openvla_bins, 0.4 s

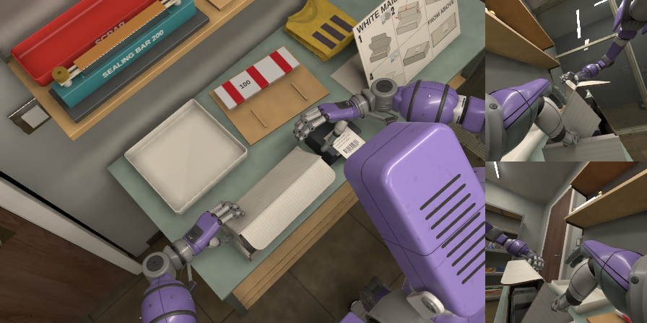R 185 -52 1129, -56 75 35, -76 -30 -57, 78, tips 15 0 124, 21 93 126, 4 93 125, -12 93 122. L -21 166 1117, 68 -4 73, -32 88 34, 60, tips 15 -11 124, 20 -86 125, 4 -85 125, -12 -85 122. Base. Camera 1199, -8 -40 -92

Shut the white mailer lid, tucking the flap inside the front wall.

127 118 106 109 143 178 206 128 128 128 128 128 128 128 128 128 128 128 128 128 128 128 128 128 128 197 129 128 127 128 128 128 128 128 128 128 128 128 128 128 128
